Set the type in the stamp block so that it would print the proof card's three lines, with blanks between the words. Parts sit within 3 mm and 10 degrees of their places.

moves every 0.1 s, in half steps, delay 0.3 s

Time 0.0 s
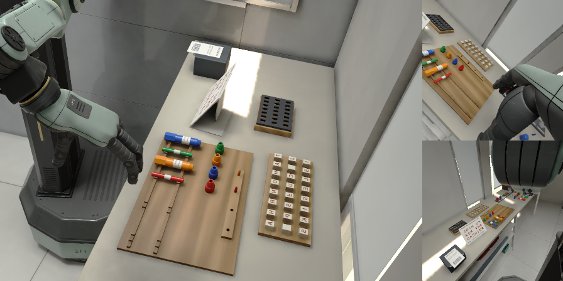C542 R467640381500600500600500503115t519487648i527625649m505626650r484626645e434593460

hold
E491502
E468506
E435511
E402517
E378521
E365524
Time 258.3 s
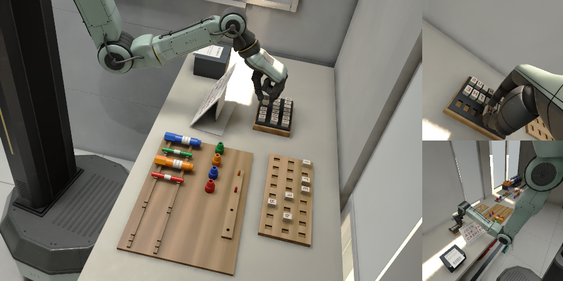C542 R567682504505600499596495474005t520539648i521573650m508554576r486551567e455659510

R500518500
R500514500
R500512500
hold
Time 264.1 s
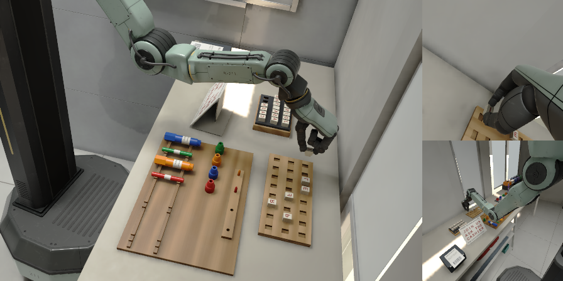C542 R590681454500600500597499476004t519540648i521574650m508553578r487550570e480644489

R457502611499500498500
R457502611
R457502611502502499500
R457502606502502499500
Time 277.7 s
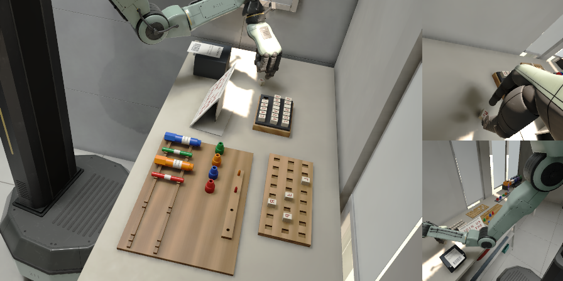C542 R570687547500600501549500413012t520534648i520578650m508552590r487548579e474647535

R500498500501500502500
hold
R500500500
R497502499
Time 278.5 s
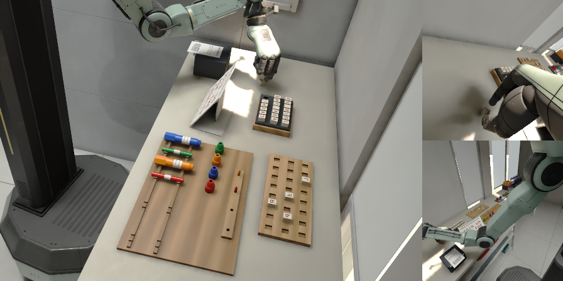C542 R570689547500600500544500410012t520534648i520578650m508552590r487548579e476646536

R500516500
R500514500t500502500i500498500
Rt500504500i501497500
hold
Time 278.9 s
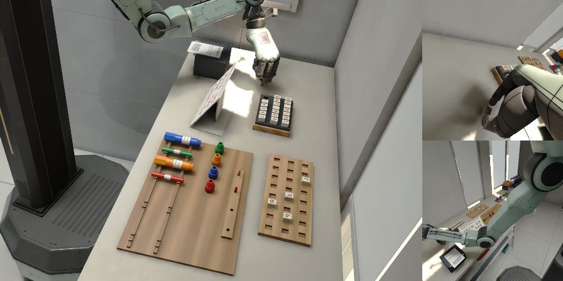C542 R570692547500600500544500410012t520534648i520578650m508552590r487548579e475646535

Rt500503500i500496500
Rt500503500
Rt500499500i500501500
Rt500504499i500497499m500500499r500500499
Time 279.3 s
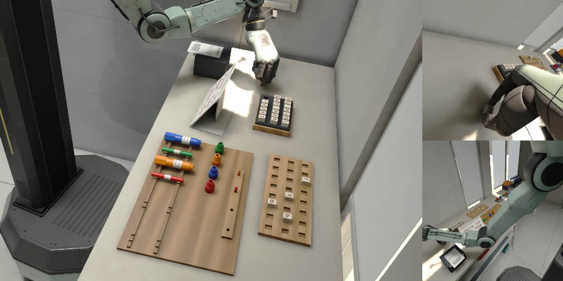C542 R570693547500600500545500410007t520538648i521575650m508552589r487548579e475646535

Rt500508498i501492498m500500496r500500497
Rt501511497i502489497r500500496
Rm500500496
R500500500t501512497i502489497m500500496r500500497
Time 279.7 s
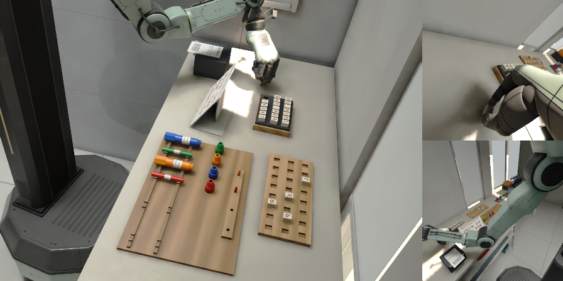C542 R570693547500600500545500410006t520538648i521574650m508552589r487548579e475646535

Rm500500496r500500497
Rm500500496r500500497
Rm500500496r500501497
R500492500m500500496r500501497
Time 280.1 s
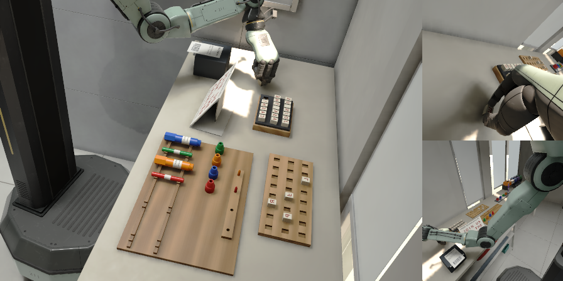C542 R570693547500600500545500410004t520539648i522573650m508553583r487548575e475646535

R500478500
R500466500m500501497r500501497
R500460500
R500456491500494500500
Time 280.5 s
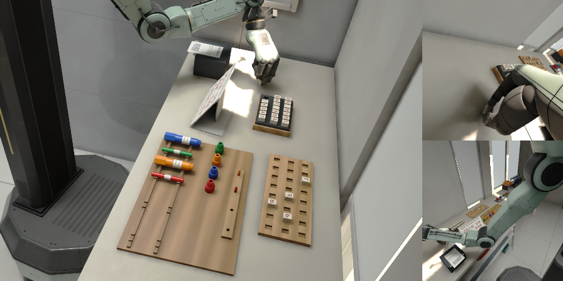C542 R570692547500600500545500410004t519540648i522573650m508553578r487549571e475646535

R500454476499482498500r500502499
R498466454497468499500
R499484432497454499500
R498496421498444496500
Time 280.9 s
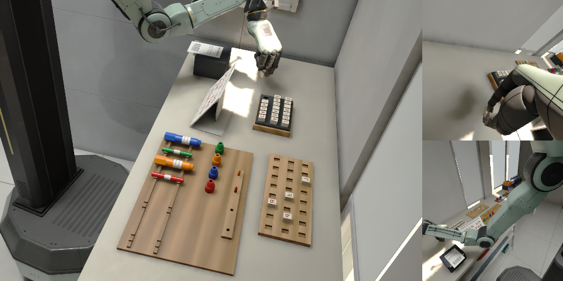C542 R570683545500600500548500412005t519540648i522573650m508554576r487550568e476646535

R498500417498440496500
R499500419498440496500
R499502423498444496500
R499506436498454496500
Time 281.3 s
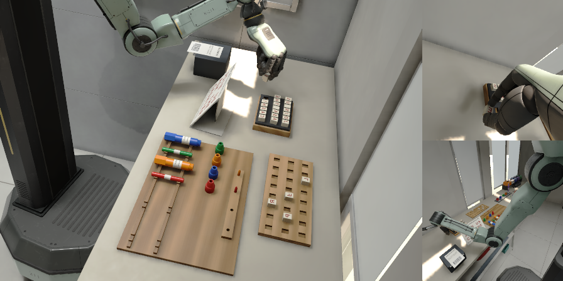C542 R570680528502600499580498440005t519540648i522573650m508554576r487552568e465655522

R499512456498468496500
R498512477499484498500
R498506492499494498500
hold
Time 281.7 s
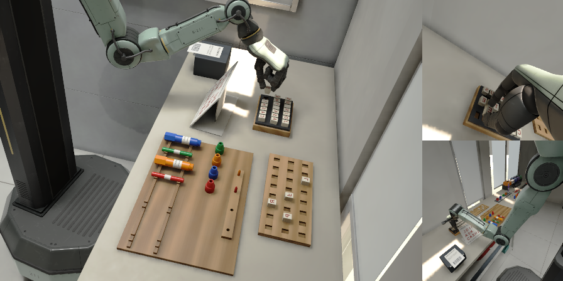C542 R570680515504600499595496469005t519540648i522573650m508554576r487552568e459658514

hold
hold
R497512499t502511497
R497522499
R497522499
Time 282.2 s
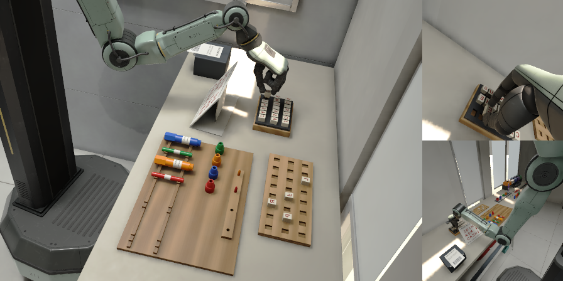C542 R570682513505600499596495474005t519540648i522573650m508554576r487552568e457659513

R500516500
R500516500
R500512500
R498508501
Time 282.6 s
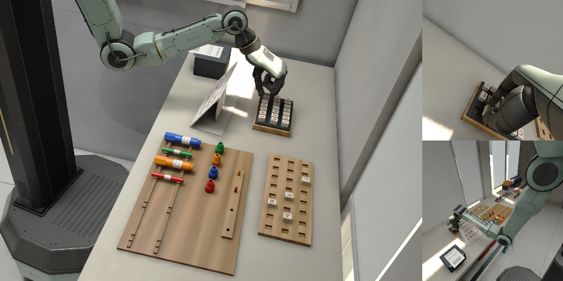C542 R569685513505600499596495474005t520540648i522573650m508554576r487552568e455659512

hold
R500504500
hold
hold
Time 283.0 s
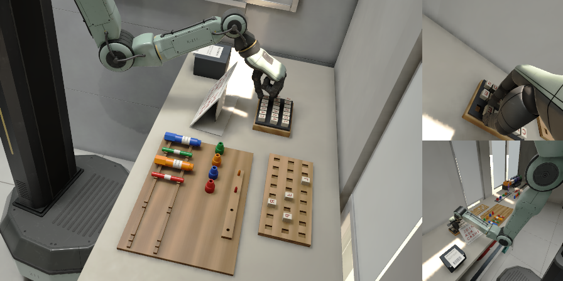C542 R569687513505600499596494474005t520540648i522573650m508554576r487552568e454659512

R500506500
R500510500
R500512500
R500510500t502508498i501492498
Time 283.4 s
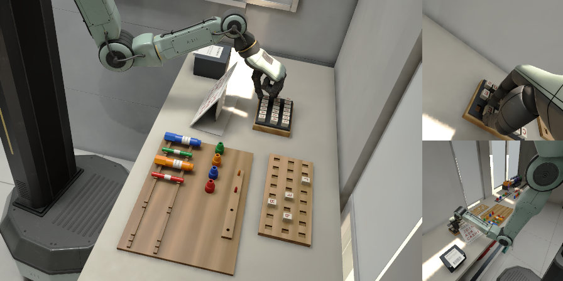C542 R569687513505600499596494474005t520539648i522573650m508554576r487552568e454659512

R500508500t500503499i500497499
R498504501t500499500i500501500
hold
R498502501t500499500i500501500
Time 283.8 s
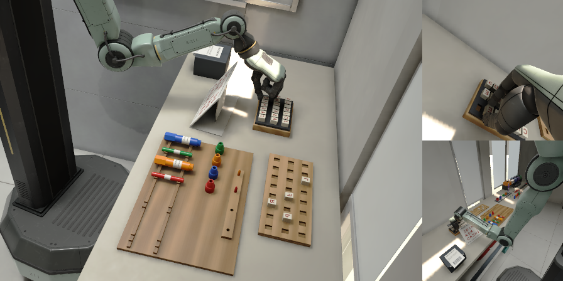C542 R569688513506600499596494474005t520539648i522573650m508554576r487552568e454659512

R498500501i500502500
R498496501t500498500i499503500
R497478499i500503500
R498458492i500502500
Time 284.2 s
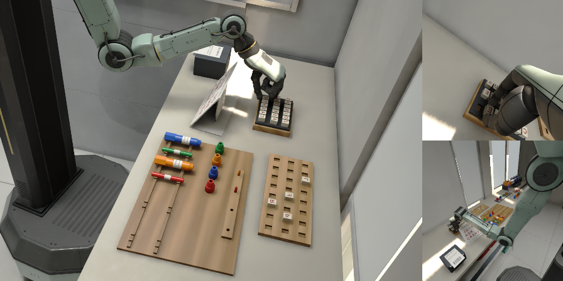C542 R569688513506600499596494474008t520538648i522575650m508554576r487552568e454660512

R499460456501498502500m500499503r500499502
R497474418t500499500m500499507r500498506
R495488392i499500500m500498509r500499506
R496496380501500502500m500500507r500499507
